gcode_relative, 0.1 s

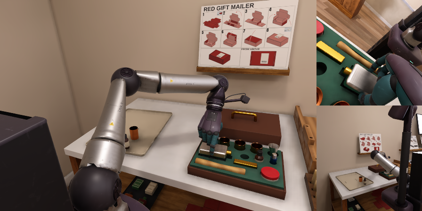R 456 -198 68, 0 0 -100, -100 1 0, 35, tips 15 13 124, 15 80 125, 6 45 63, -10 43 56, -22 42 51. Base. Camera -203 -313 521, 82 42 -39, 42 -90 -7

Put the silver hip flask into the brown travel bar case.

G91 G1 X-0.1 Y-0.2 Z-0.5 A0.0 B0.0 C0.0 S19.6
